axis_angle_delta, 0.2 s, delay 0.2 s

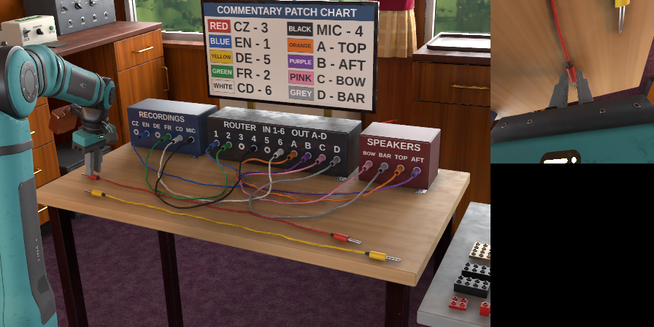R 511 463 31, -4 22 -97, -98 -19 0, 16. Camera -293 -977 648, 64 68 -36, 71 -70 -5

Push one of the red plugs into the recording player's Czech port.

position: 0.0 0.0 -1.4; rotation: -0.58 0.40 -0.71 0.1
